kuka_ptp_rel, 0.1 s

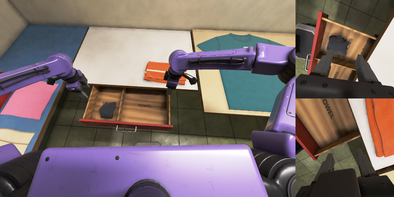R joints 105 38 59 110 -64 -78 19, 455 -132 890, 1 0 -100, 94 -34 1, 56. L joints 115 73 50 116 -66 -85 -20, 437 332 899, 1 0 -100, 100 8 1, 56. Torso joints 766. Base. Camera 111 1 1461, 44 -1 -90, -2 -100 0

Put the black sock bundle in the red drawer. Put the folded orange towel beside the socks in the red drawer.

R: PTP_REL {A1 -0.17, A2 -0.17, A3 -0.24, A4 -1.01, A5 -0.26, A6 -0.17, A7 -1.41}
L: PTP_REL {A1 -1.13, A2 -4.50, A3 0.58, A4 -1.53, A5 0.17, A6 2.01, A7 0.90}
